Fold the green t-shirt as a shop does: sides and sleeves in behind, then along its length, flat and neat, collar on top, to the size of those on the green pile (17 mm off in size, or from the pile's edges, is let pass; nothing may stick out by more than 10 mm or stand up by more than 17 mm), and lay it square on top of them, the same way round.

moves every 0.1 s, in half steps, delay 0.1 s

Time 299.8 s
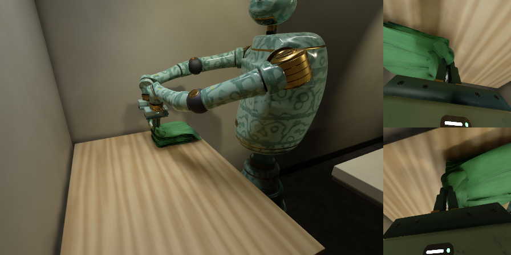C523 R441610523502600495591500541006e505535552 L452611498491597520409500458007e506552434

B510505500
B509505500
B507504500
B505503500
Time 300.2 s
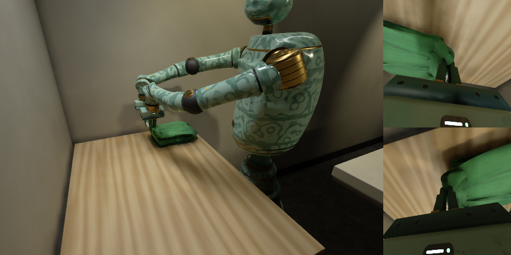C523 R437610521502600495591500541006e501535550 L448611496491598520409500458007e502552432

B504502500
hold
hold
hold
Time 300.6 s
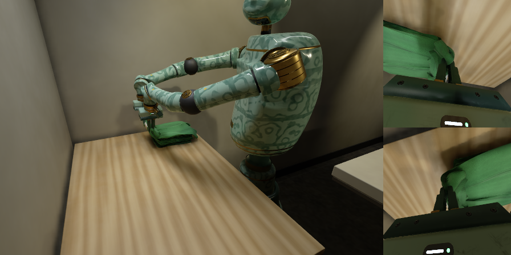C523 R435610520502600495591500541006e499535549 L447611496491598520409500458007e500552431

hold
hold
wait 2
R503498495 L503498495500500500500 B501499499
R505498488 L505498488 B502496498
